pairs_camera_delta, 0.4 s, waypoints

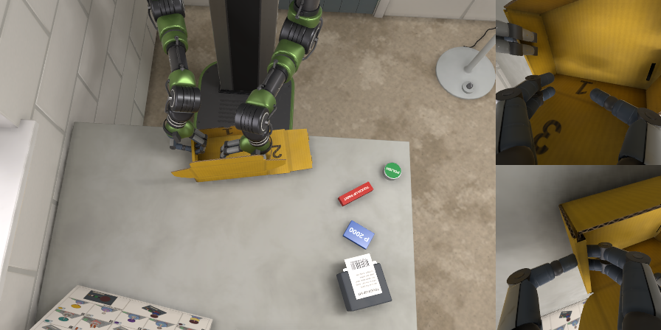R -171 -43 1481, 32 59 74, 94 -13 -30, 4, tips 0 -8 126, 12 11 129, -12 14 131. L -32 -17 1418, -47 38 79, 88 26 40, 50, tips 0 24 130, 12 -43 146, -12 -43 146. Base. Camera 1435, -1 -31 -95

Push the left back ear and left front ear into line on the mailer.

R: position x=+0 y=+1 z=+7 rotation rx=+0.6 ry=+0.3 rz=+0.2 grip=-4 thumb thumb_x=+0 thumb_y=+13 thumb_z=-8 index index_x=+0 index_y=-13 index_z=-7 middle middle_x=+0 middle_y=-17 middle_z=-8 | L: position x=+108 y=+0 z=+7 rotation rx=-4.1 ry=+9.1 rz=-3.8 grip=-15 thumb thumb_x=+0 thumb_y=-4 thumb_z=+0 index index_x=+0 index_y=+8 index_z=-11 middle middle_x=+0 middle_y=+8 middle_z=-11 | base forward=+0 left=+0 turn_left=+0.0
